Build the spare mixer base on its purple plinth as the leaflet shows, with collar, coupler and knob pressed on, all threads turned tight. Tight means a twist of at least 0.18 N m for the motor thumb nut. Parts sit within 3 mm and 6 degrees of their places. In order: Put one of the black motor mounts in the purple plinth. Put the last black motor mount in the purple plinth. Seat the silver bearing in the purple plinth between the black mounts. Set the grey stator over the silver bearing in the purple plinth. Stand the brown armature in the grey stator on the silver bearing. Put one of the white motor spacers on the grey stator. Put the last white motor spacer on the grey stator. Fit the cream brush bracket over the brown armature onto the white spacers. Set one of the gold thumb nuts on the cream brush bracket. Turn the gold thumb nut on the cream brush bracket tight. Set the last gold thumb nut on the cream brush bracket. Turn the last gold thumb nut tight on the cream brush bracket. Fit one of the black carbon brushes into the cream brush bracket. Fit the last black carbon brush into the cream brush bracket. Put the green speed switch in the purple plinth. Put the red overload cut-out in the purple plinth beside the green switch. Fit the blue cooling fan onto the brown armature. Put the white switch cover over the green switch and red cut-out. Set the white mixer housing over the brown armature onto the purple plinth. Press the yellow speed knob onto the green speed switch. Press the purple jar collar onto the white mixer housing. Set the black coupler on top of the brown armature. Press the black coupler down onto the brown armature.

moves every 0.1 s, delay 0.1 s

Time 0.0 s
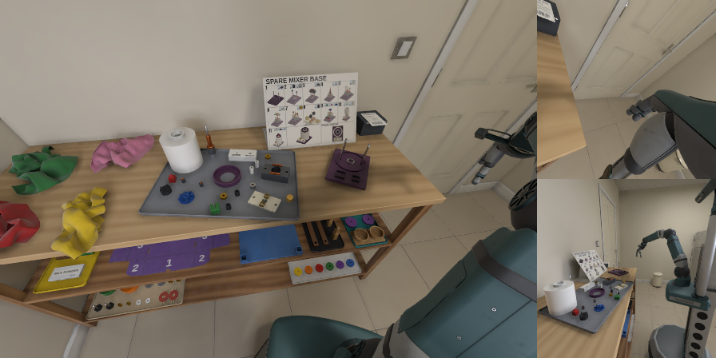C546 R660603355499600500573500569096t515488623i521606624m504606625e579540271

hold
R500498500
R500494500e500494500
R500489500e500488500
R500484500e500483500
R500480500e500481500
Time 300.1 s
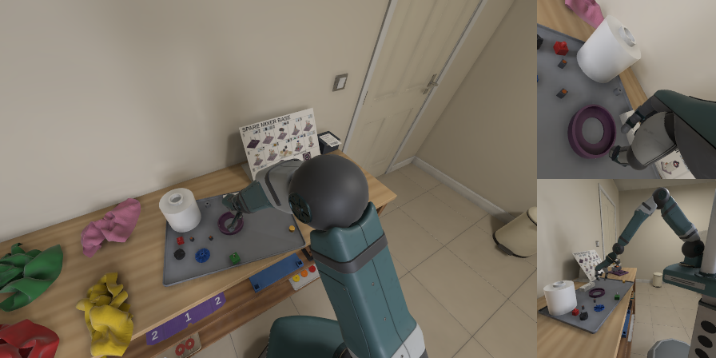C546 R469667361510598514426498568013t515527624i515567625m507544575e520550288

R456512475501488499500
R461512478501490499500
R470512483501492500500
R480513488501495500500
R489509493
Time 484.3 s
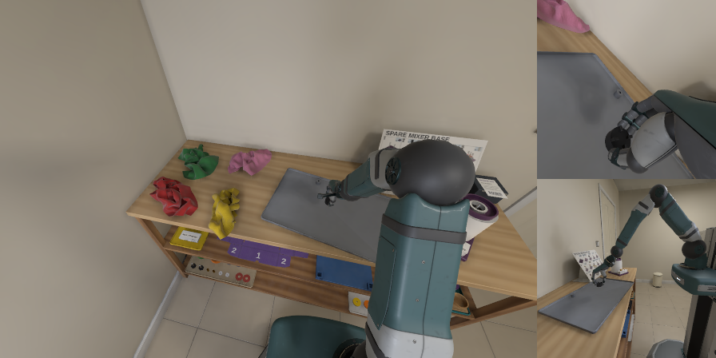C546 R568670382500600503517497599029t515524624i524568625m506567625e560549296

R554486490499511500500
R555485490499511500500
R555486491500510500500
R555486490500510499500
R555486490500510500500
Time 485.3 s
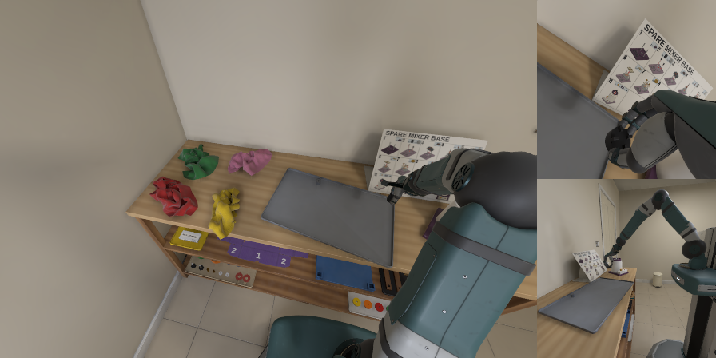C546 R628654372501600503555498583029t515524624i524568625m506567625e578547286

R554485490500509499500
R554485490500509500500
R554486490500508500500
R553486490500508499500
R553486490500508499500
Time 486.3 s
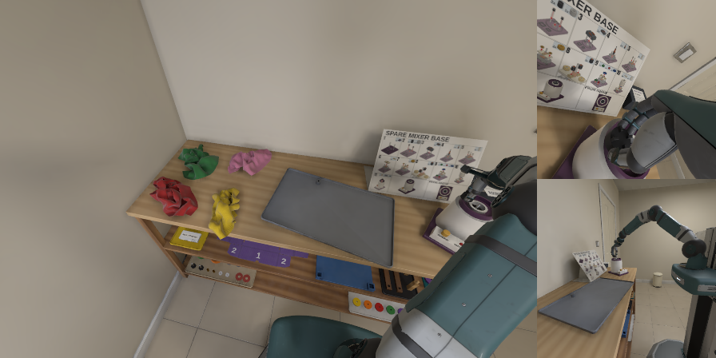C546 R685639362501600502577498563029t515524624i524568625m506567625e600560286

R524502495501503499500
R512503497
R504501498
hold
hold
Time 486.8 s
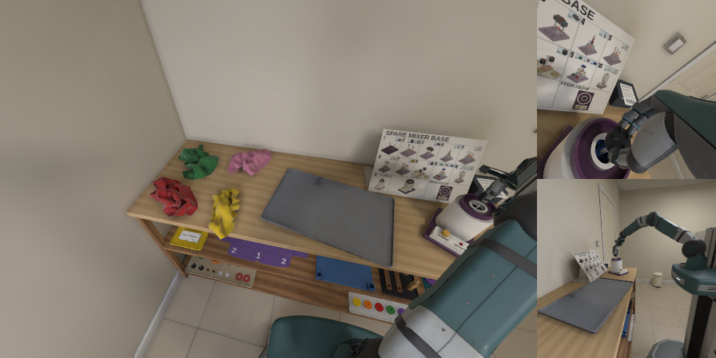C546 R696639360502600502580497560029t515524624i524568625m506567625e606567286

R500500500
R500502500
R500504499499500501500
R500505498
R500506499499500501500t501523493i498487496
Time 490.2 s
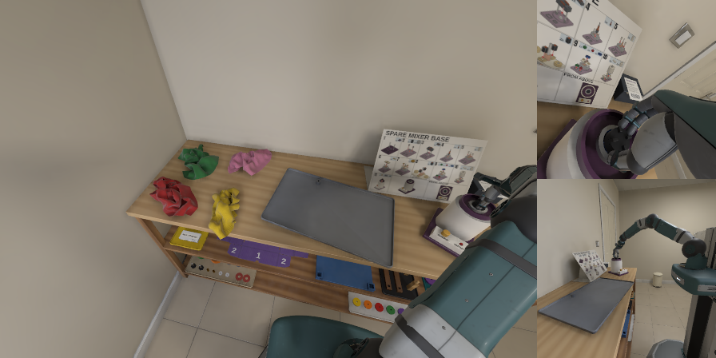C546 R697647359500600501580499560037t515520624i524572625m505571625e608570287

Ri500501500
Ri500501500
Rm501501500
Ri500501500
R500498500
R500496500
hold
R499499500
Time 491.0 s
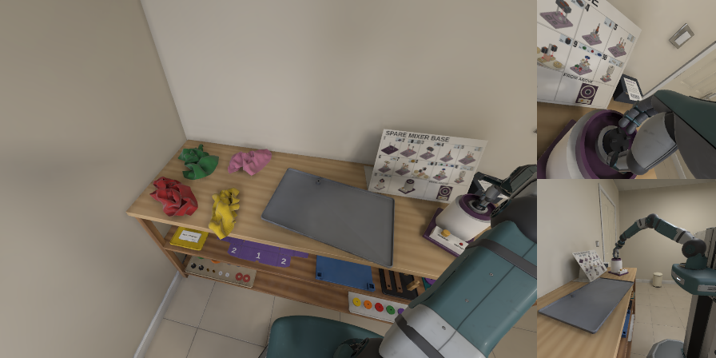C546 R697646359500600501580499560040t515519624i524574625m506574625e608569287

hold
hold
Rt501505500i500496500m500495500
hold
Rt500505500i500496500m500495500
Rt500504500i500496500m500496500
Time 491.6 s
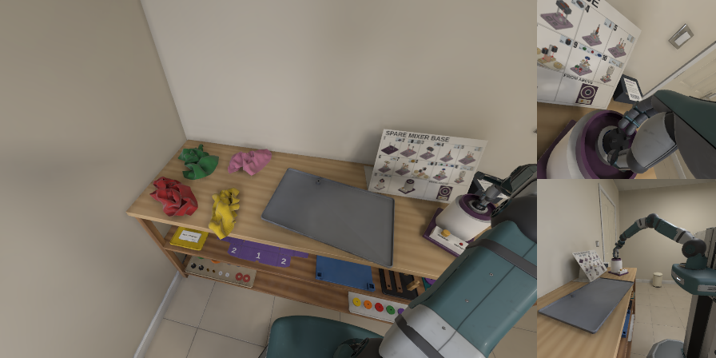C546 R696646359500600501580499560033t515522624i524571625m506571625e607569287

Rt500499500i500496500m500499500
Rt501506499i500498500m500497499
hold
Rt501509498m500497499
R500500500i499498499
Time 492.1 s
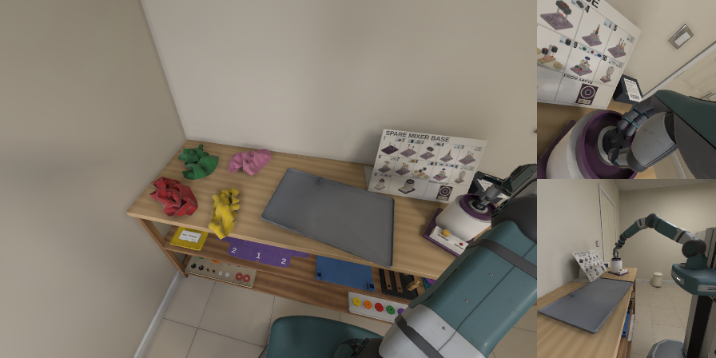C546 R696646359500600501580499560030t515524624i524569625m506568625e607569287

Rt500506499i499497499m500496499
hold
R500504500
R500507500
R500510500
R500513500
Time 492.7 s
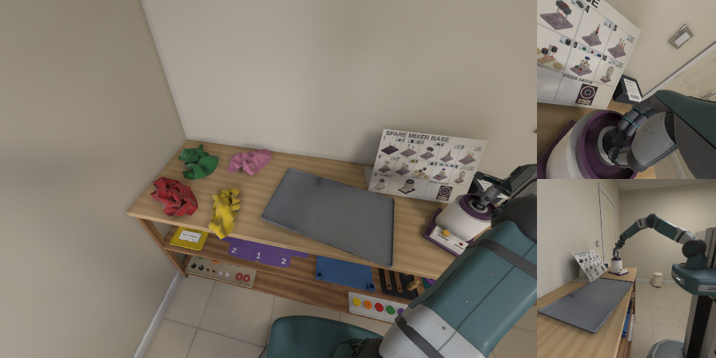C546 R697646359501600501580499560028t515525624i523569625m506568625e608569287

R500516500
R500518500t500509499
R500516500t501510498
R501518500
R501519501t501511498i500495499m500495498
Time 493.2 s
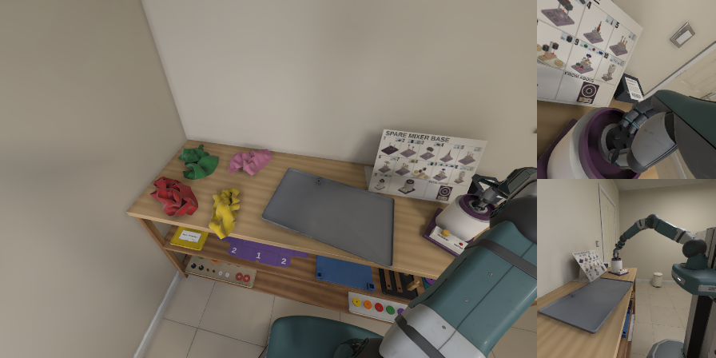C546 R697648360501600501580499560030t515524624i523569625m507568625e609570288

Rt501512498
Rt501513498i499494499m500494498
Rt502514497i499494499
Rt502515497i499493499m499493498
R502522500t502516497
R502525500t502518497m500493498
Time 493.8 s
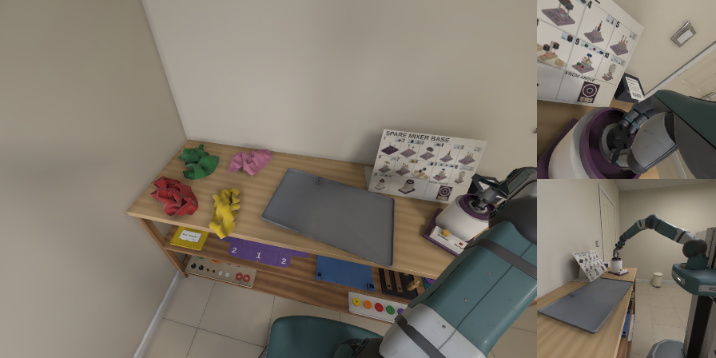C546 R697648360500600501580499560029t514524624i524569625m506567625e609571289

R502529500t502519496i499492498m500492498
R502532501
R502533501t503520495i499491498m500491497
Rt503521495
Rt503522495i499490498m500491497
Rt503523494m499490496
R502531501t502519496i499492498m499492497
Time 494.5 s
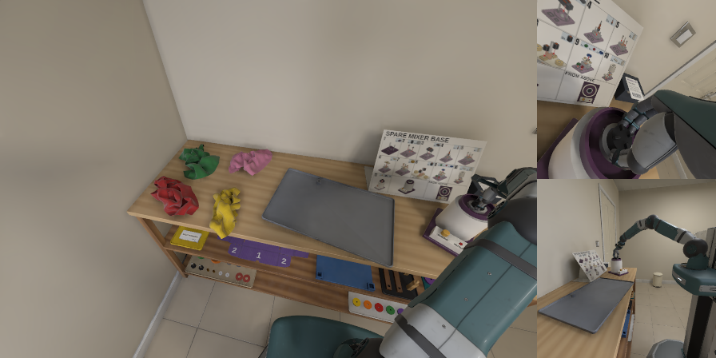C546 R698648360500600501580499559028t514524623i524568625m507567625e610571289

R502523501t501507499i500497499m500497499
R502512501t500499500i500501500m501501500
R502500500t500497500i500503500m501503500
R501489500t500495500i500506500m500506500
R500483499t501495501i500508501m500510501
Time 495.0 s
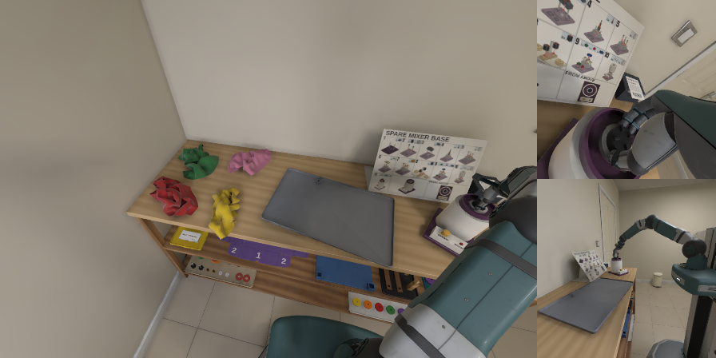C546 R697648359499600501580500559030t514522623i524568624m507567624e608570288

R500483499i500505501m500507501
R501486500t501499500
R501488501
R500492500
Rt500500501
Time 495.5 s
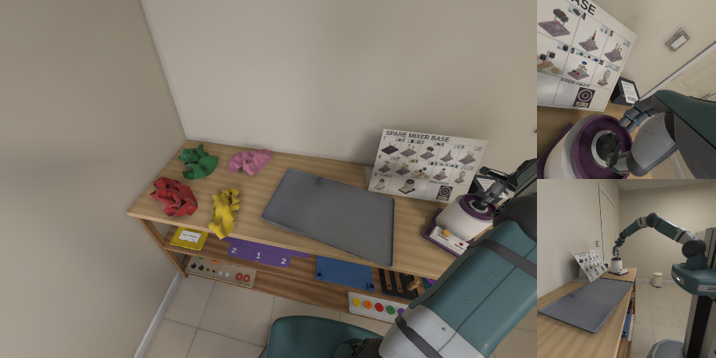C546 R696640359500600501580499560044t515518624i524576626m507577626e607568286

hold
hold
hold
R501500501498500503500
R502500501495500506500
R502500501494499507500
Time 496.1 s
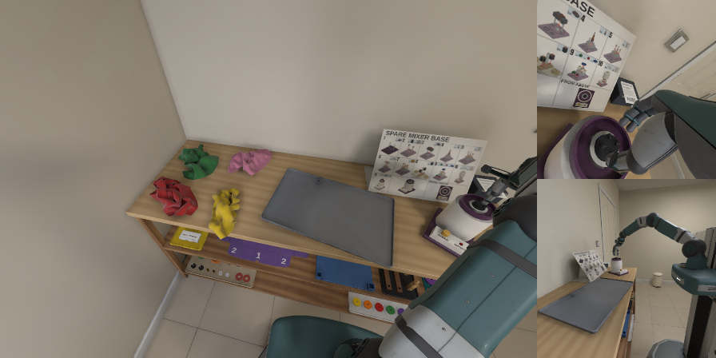C546 R697639359499600500580501560044t515518625i524576626m507577626e607569287

R502499501494499507500
R501499500495500506500
R501500500496500505500
hold
hold
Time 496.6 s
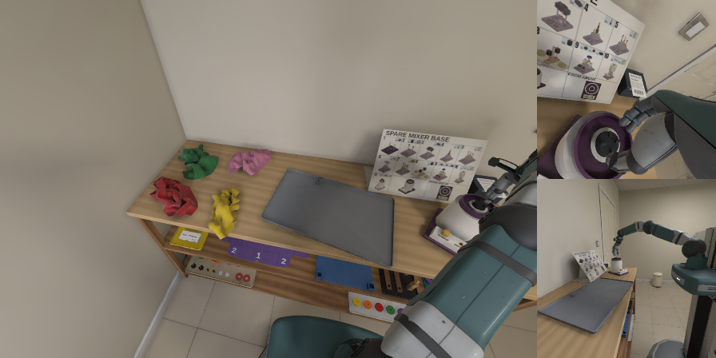C546 R697639359487599490579517559044t515518625i524576626m507577626e613581291

hold
hold
Ri500501500
Rt516507500i501510500m500504501
Rt541527493i502534495m500517502
Rt551548477i502551484m499551495
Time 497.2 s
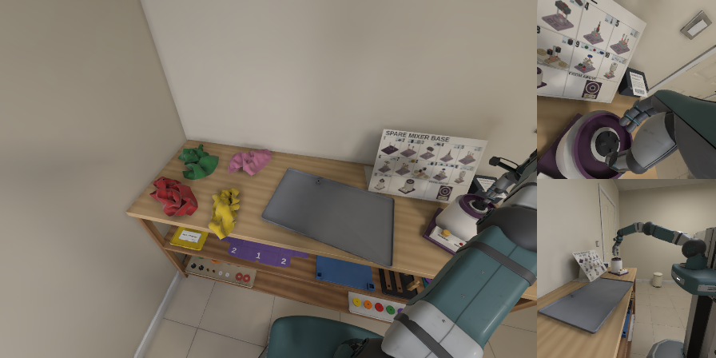C546 R697639359486598490579517559044t519519625i524579626m507578626e613581291

Rt535562461i501548476m498566479
Rt497563455i500529481m498546481
Rt485541470m498524482
Rt490516487i500507493m499506495
Rt498500500i497494506m499494505
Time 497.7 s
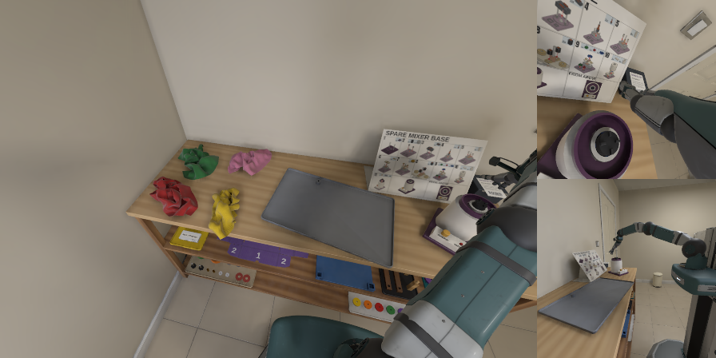C546 R697639359486599490579517559029t562599577i526639602m505647608e613581291

Rt499486510i491464523m499457520
Rt490472514i491431527m500412502
Rt478461508i495425515m502410464
Rt466456495i500445501m503445453
Rt476469493i502471495m502484470
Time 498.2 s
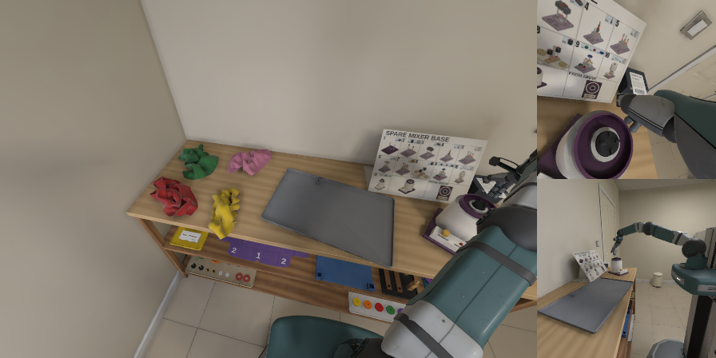C546 R697639359486599490579517559000t547576589i516577629m504560609e613581291

Rt487485495i500490498
Rt496496498i500495498m500499494
Rt497497498i500497499m500500495
hold
hold
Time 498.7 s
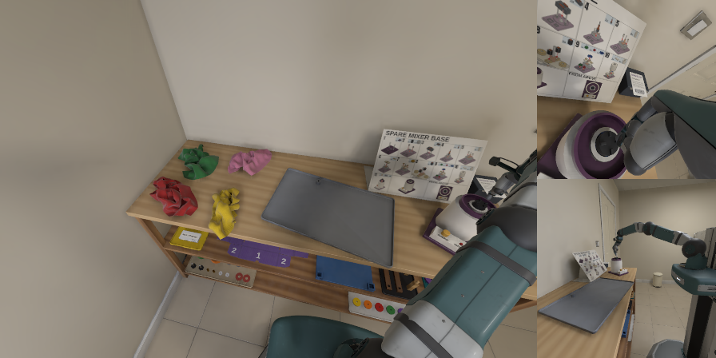C546 R697639359486599490579517559000t523546581i517547624m506544575e613581291

hold
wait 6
R500501500
R500504500
R500507500
R500509500
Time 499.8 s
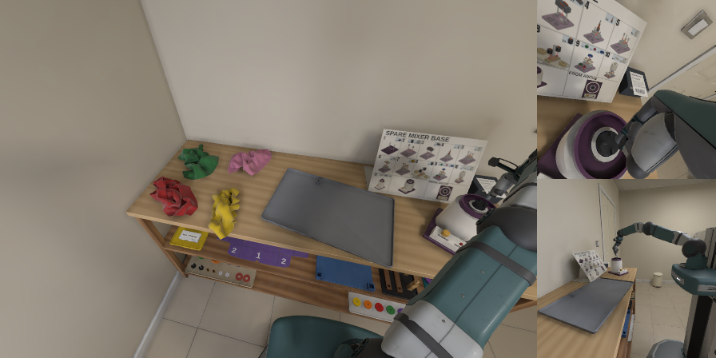C546 R697640359486599490579517559000t521544580i518546624m506544574e613582291

R500509500
R500509500
R500509500
R500509500
R500509500
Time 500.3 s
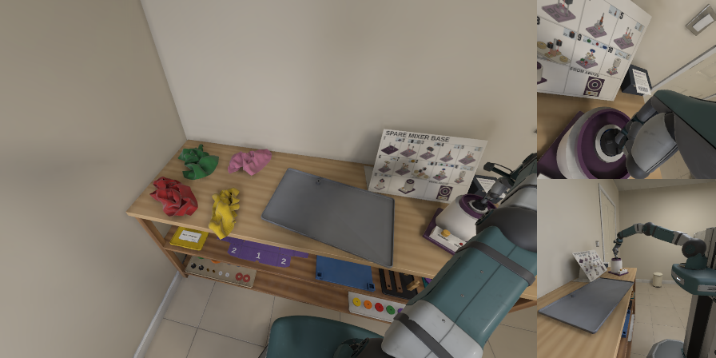C546 R697645359486599490579517559000t521544580i518546624m506544574e613582291

R499511500
R499514499
R499517499
R499520498i499505502
R498523498
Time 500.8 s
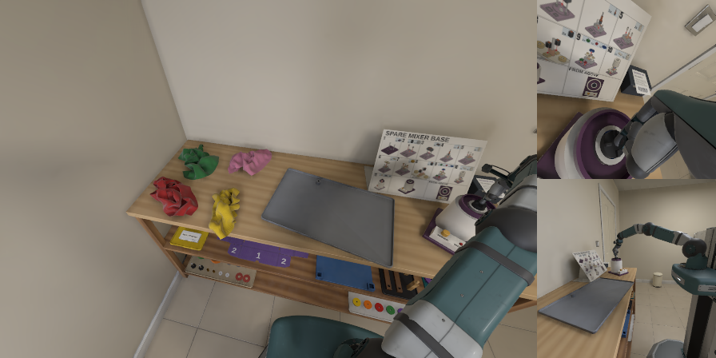C546 R698646360488599491579515559000t521544580i518541621m506544574e614583292

R498526498i498508504
R497526497i498510504
R496526497i498512505
R497526497i497516505
Ri497517505
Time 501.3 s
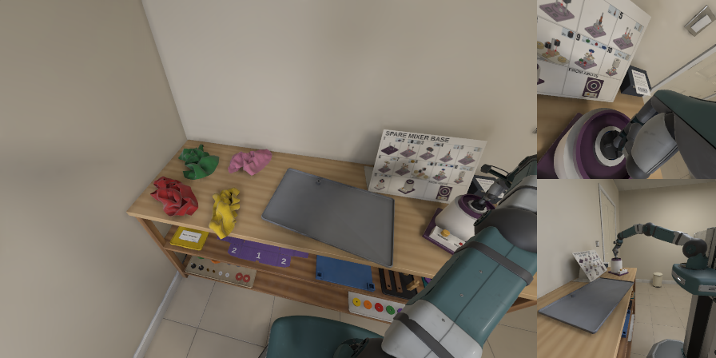C546 R698646361488599491579515559000t521543581i519539621m506544574e614583292

R498525497i497519506
R499518497i497520506
R499510498i497520506
R500501498i497520505
R501494498i497519505
R502487499
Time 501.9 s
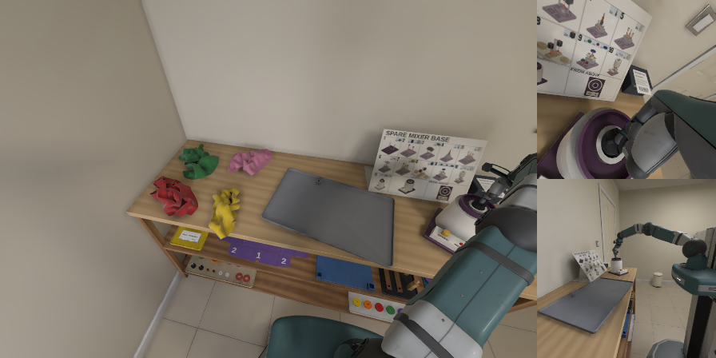C546 R697645360486599490579517559000t521543580i517547624m506544574e613582292

R502482499
R501486499i499503500
Ri501493498
Ri501491498
Ri501495499
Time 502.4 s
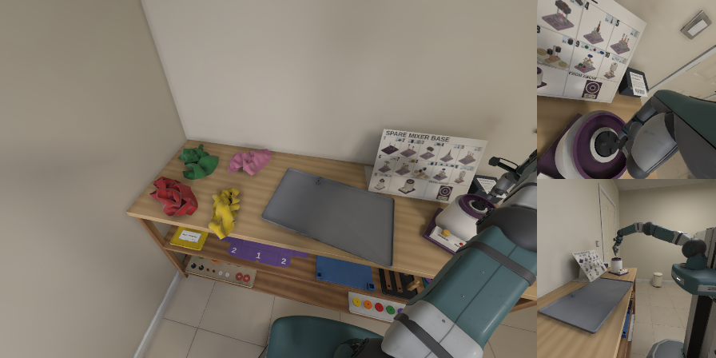C546 R697639359486599490579517559000t521544580i516554626m506544574e613582291

R499499499i500499500
R494493495i500499500
R488487491
R481480486
R478477483
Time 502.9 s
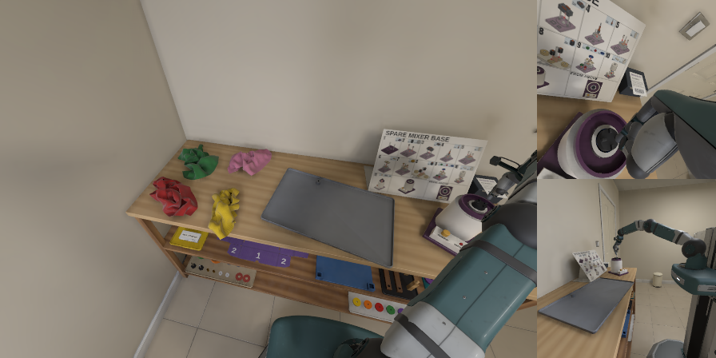C546 R695637358486599490579517559000t521544580i517548625m506544574e610575289

R479478483
R482481486
R487485489
R491489493
R495494496
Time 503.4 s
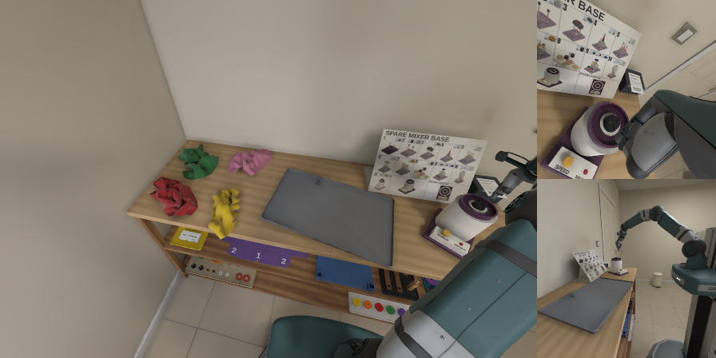C546 R685626349487599490579517559000t521544580i517547624m506544574e601558282

hold
hold
hold
Rt500501502i499504501
Rt499500514i498518504m499501511
Rt497484537i499537505m498513534
